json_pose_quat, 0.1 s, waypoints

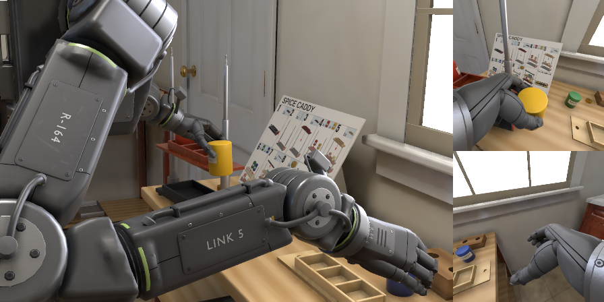R 371 -331 211, 45 54 -71, 77 -64 0, 72, tips 13 -3 105, 18 81 106, 3 82 105, -11 82 102, -24 83 89. L 402 296 211, 44 -55 -71, -78 -63 1, 49, tips 12 -7 105, 17 -69 106, 3 -69 106, -11 -64 102, -23 -64 92. Base. Camera -90 -867 526, 39 89 -24, 92 -40 1
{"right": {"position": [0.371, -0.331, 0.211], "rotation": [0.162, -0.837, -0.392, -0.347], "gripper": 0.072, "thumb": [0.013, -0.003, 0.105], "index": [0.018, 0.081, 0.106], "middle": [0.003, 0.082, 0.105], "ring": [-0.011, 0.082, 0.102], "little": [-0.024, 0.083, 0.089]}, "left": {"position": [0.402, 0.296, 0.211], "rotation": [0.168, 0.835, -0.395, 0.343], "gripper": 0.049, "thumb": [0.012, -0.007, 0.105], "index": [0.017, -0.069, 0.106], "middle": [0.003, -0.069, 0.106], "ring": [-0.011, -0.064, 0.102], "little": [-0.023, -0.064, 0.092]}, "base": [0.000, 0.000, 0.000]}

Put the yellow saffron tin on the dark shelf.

{"right": {"rotation": [0.163, -0.837, -0.392, -0.346], "thumb": [0.013, -0.004, 0.105], "middle": [0.003, 0.081, 0.105]}, "left": {"position": [0.375, 0.371, 0.241], "rotation": [0.144, 0.857, -0.347, 0.353], "gripper": 0.033, "thumb": [0.014, -0.040, 0.098], "index": [0.017, -0.053, 0.103], "middle": [0.003, -0.059, 0.104], "ring": [-0.010, -0.061, 0.101]}, "base": [0.000, -0.001, 0.000]}
